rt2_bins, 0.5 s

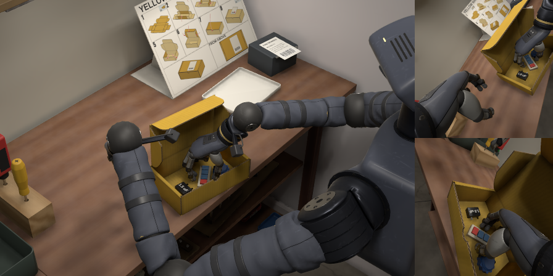R 563 -1 21, 0 0 -100, 82 57 0, 38, tips 15 20 124, 24 74 126, 7 73 125, -10 41 63, -21 39 58. L 602 208 155, -1 -2 -100, -79 61 0, 50, tips 15 -14 125, 23 -79 125, 6 -80 125, -10 -40 66, -21 -39 59. Base. Camera -269 970 1227, 49 -58 -64, -76 -65 1

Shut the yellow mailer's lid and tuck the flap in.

0 117 130 170 128 128 128 153 128 128 128 128 128 128 128 128 128 128 127 129 128 128 128 120 117 115 83 160 164 120 128 128 128 128 128 128 128 128 128 128 128 128 128 128 128 128 128 128
